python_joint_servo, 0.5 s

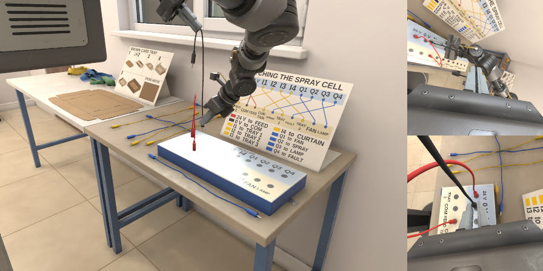R joints 75 6 -115 57 -29 27 53, 573 40 862, -11 64 -76, 98 17 0, 11. L joints 92 35 -81 118 -56 -11 9, 541 48 1167, 35 -63 -69, 18 -68 71, 2. Torso joints 832. Base. Camera -86 -599 1208, 66 64 -40, 70 -71 1
right.servo_j([1.301, 0.102, -1.999, 1.001, -0.508, 0.480, 0.922])
right.gripper.move(0.011)
left.servo_j([1.597, 0.617, -1.406, 2.056, -0.969, -0.190, 0.160])
left.gripper.move(0.002)
torso.move(0.832)
base.move(0.000, 0.000, 0.000)

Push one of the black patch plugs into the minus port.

right.servo_j([1.239, 0.049, -2.027, 0.904, -0.492, 0.476, 0.887])
right.gripper.move(0.000)
left.servo_j([1.479, 0.682, -1.431, 2.123, -0.908, -0.279, 0.077])
left.gripper.move(0.000)
